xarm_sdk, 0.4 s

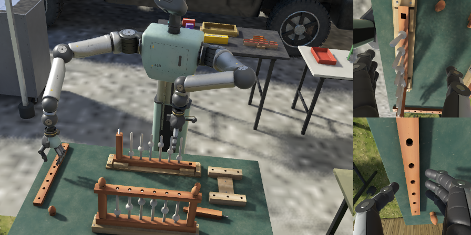R 560 -481 864, 17 3 -98, -16 99 1, 49, tips 0 -34 145, 23 33 147, 0 33 147, -23 33 147. L 385 116 1036, -1 -2 -100, 99 15 -1, 126, tips 0 76 145, 23 -75 146, 0 -74 147, -23 -74 146. Base. Camera 1857 344 2199, -81 -13 -57, -22 97 9
right.set_servo_cartesian([559.9, -481.2, 864.3, 179.6, 9.9, -170.9])
right.set_gripper_position(330)
right.move_thumb(0.0, -34.1, 144.7)
right.move_index(23.0, 32.5, 146.5)
right.move_middle(0.0, 32.6, 146.7)
right.move_ring(-23.0, 32.9, 146.7)
left.set_servo_cartesian([385.4, 115.7, 1035.9, -179.5, 1.1, 98.5])
left.set_gripper_position(850)
left.move_thumb(0.0, 75.6, 144.9)
left.move_index(23.0, -74.5, 146.4)
left.move_middle(0.0, -73.7, 146.9)
left.move_ring(-23.0, -74.1, 146.4)
base.move(0.0, 0.0, 0.0)

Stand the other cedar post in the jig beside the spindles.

right.set_servo_cartesian([560.0, -480.3, 864.7, 179.7, 9.9, -170.8])
right.set_gripper_position(332)
right.move_thumb(0.0, -34.5, 144.8)
right.move_index(23.0, 32.8, 146.6)
right.move_middle(0.0, 32.9, 146.8)
right.move_ring(-23.0, 32.7, 146.8)
left.set_servo_cartesian([386.5, 118.4, 1041.2, -179.2, 1.5, 102.0])
left.set_gripper_position(849)
left.move_thumb(0.0, 72.6, 145.0)
left.move_index(23.0, -70.5, 146.4)
left.move_middle(0.0, -70.7, 146.9)
left.move_ring(-23.0, -70.1, 146.4)
